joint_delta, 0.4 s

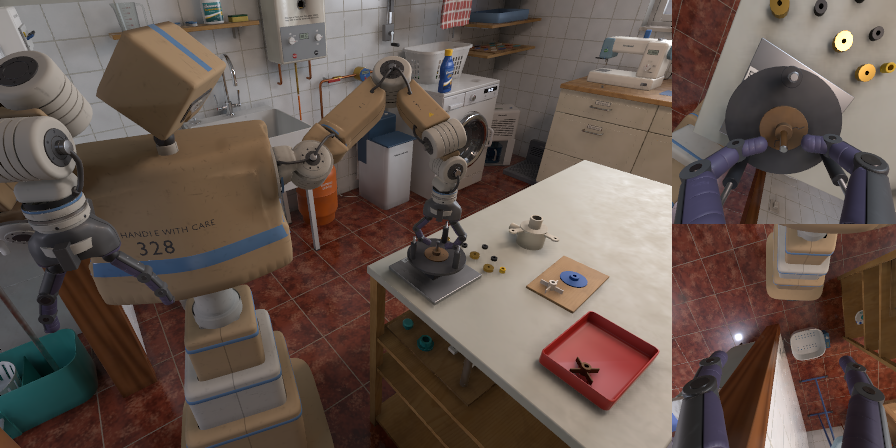R joints 148 0 -108 82 -84 58 76, 336 -83 335, 0 0 -100, 0 100 0, 126, tips 0 -74 146, 0 74 147. L joints 42 130 -68 120 -58 16 -40, 101 595 95, 0 0 -100, 67 75 0, 34, tips 0 26 130, 0 -25 130. Torso joints 466. Base. Camera 786 121 702, -80 23 -55, 30 95 -5

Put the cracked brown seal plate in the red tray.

R500501500501500500500500 L505471455493529461499499t500500500i500499500 B500500500
